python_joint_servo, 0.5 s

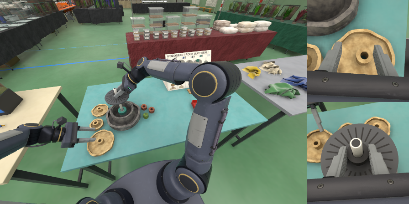R joints -27 25 -16 87 38 57 97, 516 5 223, 18 74 -65, 97 -23 0, 34. L joints 16 17 -4 110 33 66 54, 394 184 87, 2 -76 -64, -100 -3 0, 51. Torso joints 393. Base. Head -21 47. Camera 46 -29 607, 63 -25 -73, -37 -93 0
right.servo_j([-0.465, 0.434, -0.272, 1.513, 0.672, 0.997, 1.689])
right.gripper.move(0.034)
left.servo_j([0.271, 0.294, -0.073, 1.928, 0.573, 1.153, 0.950])
left.gripper.move(0.051)
torso.move(0.393)
base.move(0.000, 0.000, 0.000)
head.move(-0.375, 0.820)

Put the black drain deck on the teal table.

right.servo_j([-0.508, 0.327, -0.283, 1.402, 0.588, 1.188, 1.826])
right.gripper.move(0.025)
left.servo_j([0.160, 0.251, -0.034, 1.844, 0.595, 1.136, 1.187])
left.gripper.move(0.045)
